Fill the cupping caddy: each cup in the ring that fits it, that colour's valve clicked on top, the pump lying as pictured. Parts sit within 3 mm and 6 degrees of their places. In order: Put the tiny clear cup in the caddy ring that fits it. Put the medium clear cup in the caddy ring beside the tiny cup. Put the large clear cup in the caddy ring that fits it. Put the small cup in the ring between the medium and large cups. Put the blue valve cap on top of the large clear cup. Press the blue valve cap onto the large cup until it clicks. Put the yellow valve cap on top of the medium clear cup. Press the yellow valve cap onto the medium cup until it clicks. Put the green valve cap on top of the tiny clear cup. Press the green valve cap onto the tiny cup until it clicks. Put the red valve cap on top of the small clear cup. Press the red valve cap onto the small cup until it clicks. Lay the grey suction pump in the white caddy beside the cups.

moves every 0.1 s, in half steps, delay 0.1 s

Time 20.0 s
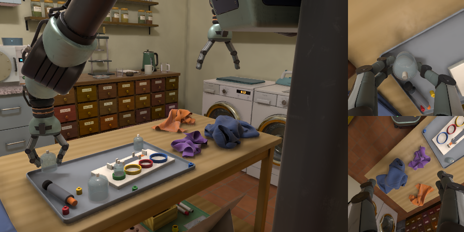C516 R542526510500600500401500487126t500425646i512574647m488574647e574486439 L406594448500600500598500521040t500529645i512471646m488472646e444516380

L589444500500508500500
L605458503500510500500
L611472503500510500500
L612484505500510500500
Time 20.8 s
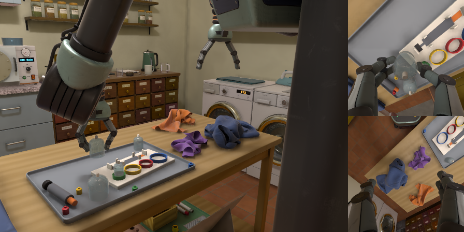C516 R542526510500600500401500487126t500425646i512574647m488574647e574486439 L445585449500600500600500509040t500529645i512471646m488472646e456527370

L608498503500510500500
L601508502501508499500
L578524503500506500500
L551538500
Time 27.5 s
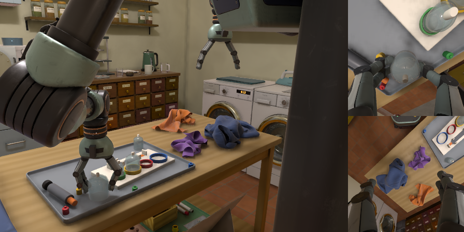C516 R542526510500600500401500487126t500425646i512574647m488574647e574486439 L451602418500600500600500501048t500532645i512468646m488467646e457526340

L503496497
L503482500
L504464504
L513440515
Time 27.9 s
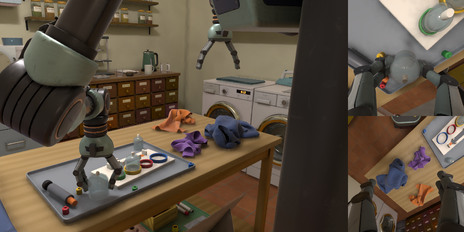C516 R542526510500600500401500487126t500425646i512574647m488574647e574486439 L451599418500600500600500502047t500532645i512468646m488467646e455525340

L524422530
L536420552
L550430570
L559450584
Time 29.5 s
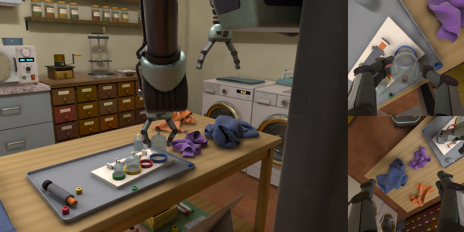C516 R543526510500600500401500487126t500425646i512574647m488574647e574486439 L489592473500600499600500501047t500532645i512468646m488467646e497530394

L500512497
hold
hold
hold
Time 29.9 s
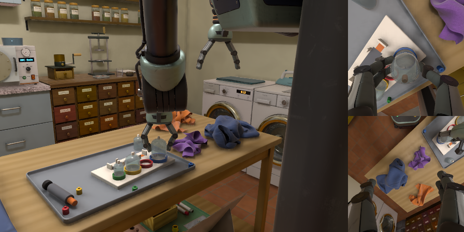C516 R543526510500600500401500487126t500425646i512574647m488574647e574486439 L489595473500600500600500501047t500532645i512468646m488467646e497530394

hold
L501500496
L501504496
L501506496
L500508497
L501508499
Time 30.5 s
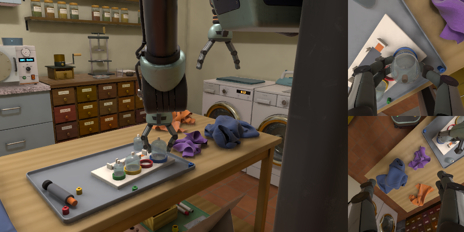C516 R543526510500600500401500487126t500425646i512574647m488574647e574486439 L489596473500600500600500501047t500532645i512468646m488467646e497530394

L501512499
L501514496
L500510497
hold
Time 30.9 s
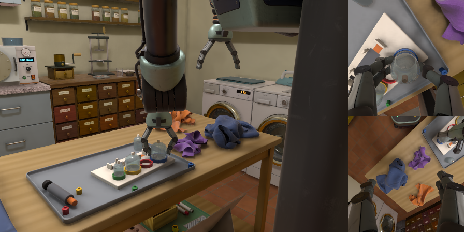C516 R543526510500600500401500487126t500425646i512574647m488574647e574486439 L489598473500600500600500501047t500532645i512468646m488467646e497530394

hold
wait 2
Lt500491498i500507499m500507499
Lt500501500i500501500m500501500
L503498497t500501500i500498500m500498500
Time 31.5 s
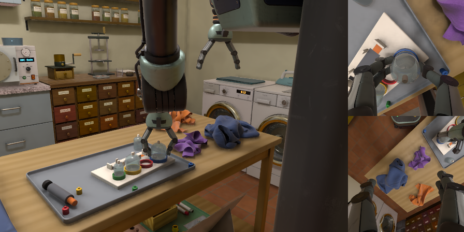C516 R543526510500600500401500487126t500425646i512574647m488574647e574486439 L489599473500600500600500501050t500534645i512467646m488466646e497530394

Lt500502500i500497500m500497500
L503496497t500503500i500496500m500496500
L500492497t500508500i500492500m500492500
L501482499t500510500i500491500m500492500
L501470499
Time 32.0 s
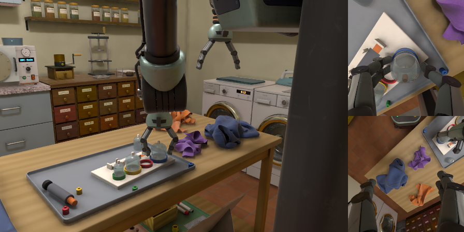C516 R543526510500600500401500487126t500425646i512574647m488574647e574486439 L489597473500600500600500501064t500541645i512460646m488460646e497530394

L501448499
L501420499m500498500
L501398499
L501388499
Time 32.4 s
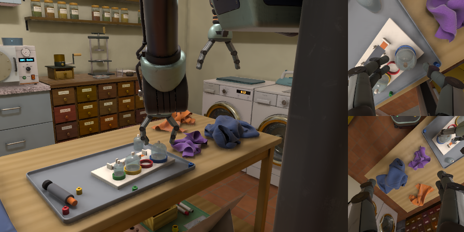C516 R543526510500600500401500487126t500425646i512574647m488574647e574486439 L489583473500600500600500501071t500545645i512457646m488456646e498530394

L501396499
L501412499
L503440497
L501466499
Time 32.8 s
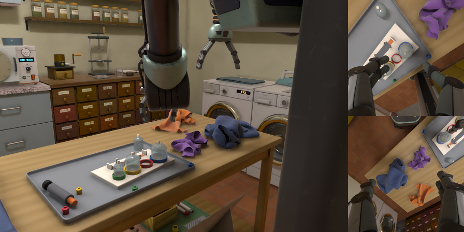C516 R543526510500600500401500487126t500425646i512574647m488574647e574486439 L489565473500600500600500501071t500545645i512457646m488456646e498528397

hold
L500496497
hold
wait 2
B502499495
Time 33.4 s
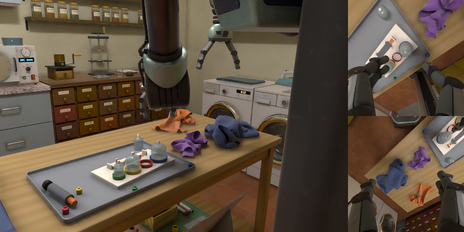C516 R543526510500600500401500487126t500425646i512574647m488574647e574486439 L489563473500600500600500501071t500545645i512457646m488456646e498528397

B508495481
B515489462
B521484448
B523482442
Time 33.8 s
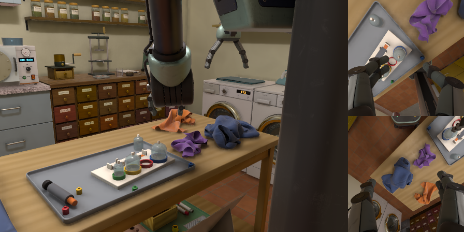C516 R555525513501600500400501494126t500425646i512574647m488574647e580486441 L499563481501600500600499494071t500545645i512457646m488456646e502528403

B521485450
B514489465
B506495484
hold
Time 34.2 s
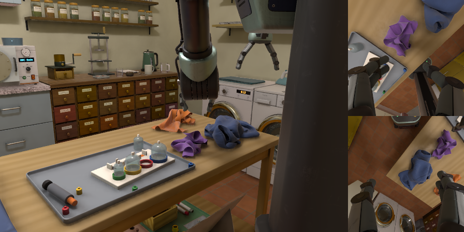C516 R585527523499600499400499508126t500425646i512574647m488574647e599487445 L525564497499600499598501481071t500545645i512457646m488456646e517528420

hold
hold
hold
hold
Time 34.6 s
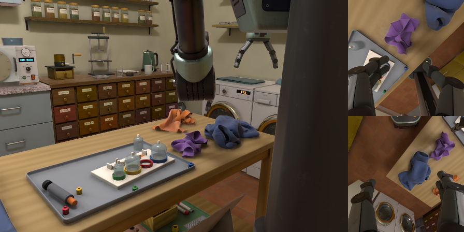C516 R581525520500600500400500507126t500425646i512574647m488574647e599487445 L521563494500600500598500482071t500545645i512457646m488456646e516528419

hold
hold
hold
hold
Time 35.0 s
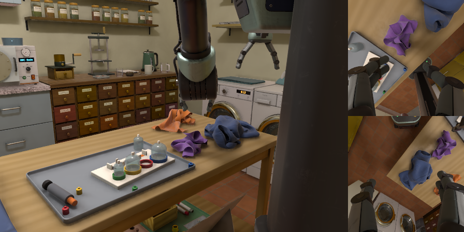C516 R582526521500600500400500507126t500425646i512574647m488574647e599486445 L523563496500600500598500481071t500545645i512457646m488456646e517528419

Lt500498500i500501500m500501500
L493502502t500494500i500505500m500505500
L479506505
L454514506t500495500i500505500m500505500
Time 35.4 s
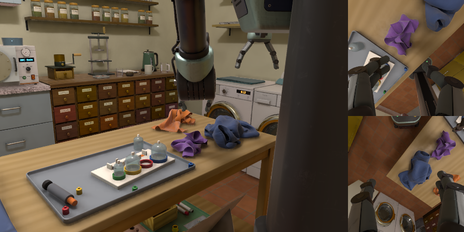C516 R582526521500600500400500507126t500425646i512574647m488574647e599486445 L521564496500600500598500482064t500541645i512460646m488459646e514528420

L425522508t500499500i500501500m500501500
L403530509t500494500i500505500m500505500
L394534512t500500501i500501500m500501500
L393538514t500493500i500506500m500506500
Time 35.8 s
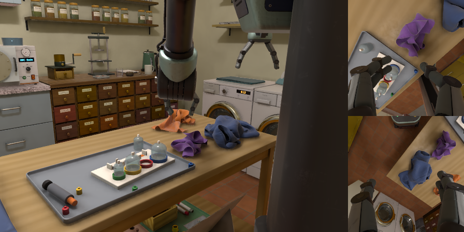C516 R582526521500600500400500507126t500425646i512574647m488574647e599486445 L503570499500600499598500481056t500537645i512463646m488463646e499528421

L395538515t500501500i500500501m500501500
L399538513t500501500
L400542512501502501500i500498500
L407544510m500499500
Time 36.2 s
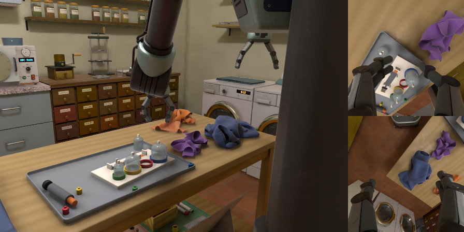C516 R582526521500600500400500507126t500425646i512574647m488574647e599486445 L481579502500600499598500481056t500537645i512464647m488464646e484524423

L418546510
L439540507
L462536503
L483524501
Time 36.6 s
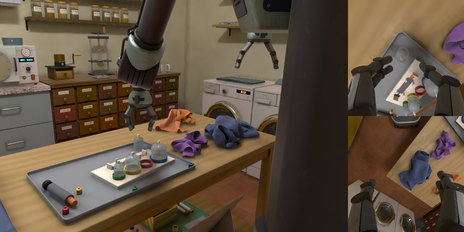C516 R582526521500600500400500507126t500425646i512574647m488574647e599486445 L467588504500600499598500481057t500537645i512463646m488464646e479520426

L496512499
hold
hold
L503498497
hold
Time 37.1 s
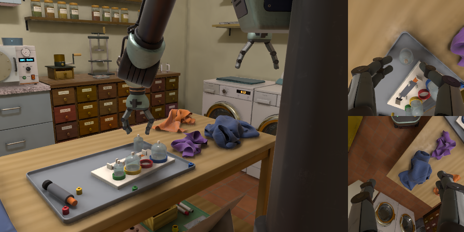C516 R582526521500600500400500507126t500425646i512574647m488574647e599486445 L467590505500600500598500481057t500537645i512463646m488464646e479520426

hold
Lt500499500i500501500m500501500
L503504497t500495500i500505500m500505500
L503514497
L503528497t500495500i500505500m500505500
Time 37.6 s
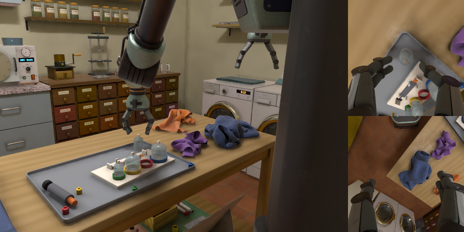C516 R582526521500600500400500507126t500425646i512574647m488574647e599486445 L467591505500600500598500481055t500536645i512464647m488465646e479520426

L503540500t500495500i500505500m500505500
L503542500t500495500i500505500m500505500
L503536497t500495500i500505500m500505500
L503520497t500495500i500505500m500505500
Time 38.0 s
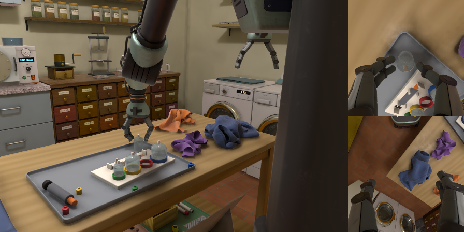C516 R582526521500600500400500507126t500425646i512574647m488574647e599486445 L467599505500600500598500481042t500530645i512470647m488471646e482519429

L503508497t500495500i500505500m500505500
Lt500495500i500505500m500505500
L501498496t500499500i500501500m500501500
Lt500492497i500505498m500505498
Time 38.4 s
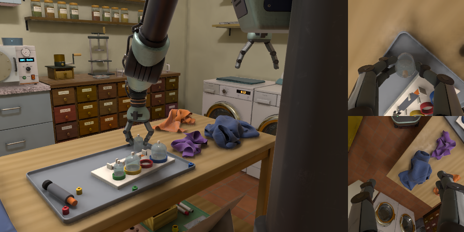C516 R582526521500600500400500507126t500425646i512574647m488574647e599486445 L467602505500600500598500481034t500526646i512475647m488475647e482518430

Lt500486495i500510497m500510497
Lt500482494i500513496m500513496
hold
Lt500483494i500513496m500513496
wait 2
L501488496
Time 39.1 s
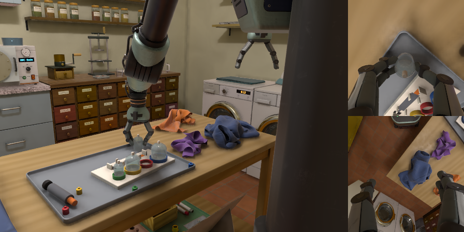C516 R582526521500600500400500507126t500425646i512574647m488574647e599486445 L467602505500600500598500481031t500524645i512475646m488476646e482518430

L503472494
L506450481
L512430460
L519426431
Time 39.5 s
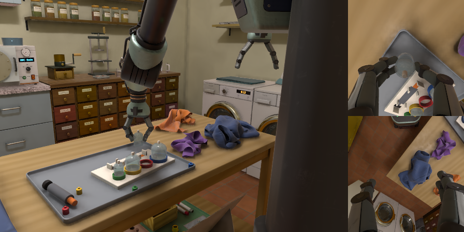C516 R582526521500600500400500507126t500425646i512574647m488574647e599486445 L468594501500600500598500481031t500524645i512475646m488476646e479522423

L525438410
L533456395
L534472391
L533484389
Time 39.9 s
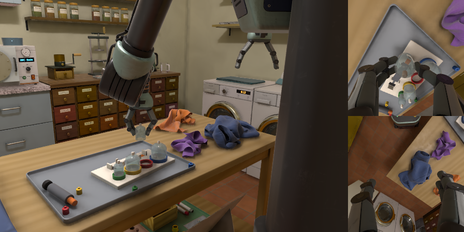C516 R582526521500600500400500507126t500425646i512574647m488574647e599486445 L473584482499600501598501481031t500524645i512475646m488476646e471528401

L534492388
L531512404
L522536431
L514550458
